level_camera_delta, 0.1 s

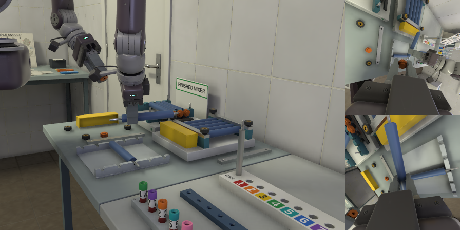R -106 229 845, -4 90 43, 23 43 -87, 21. L -209 134 957, 59 72 -37, 37 -65 -66, 23. Base. Camera 339, 1 25 97, 100 -3 0

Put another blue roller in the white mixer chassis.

R493494512514536525479 L507503480485497497477
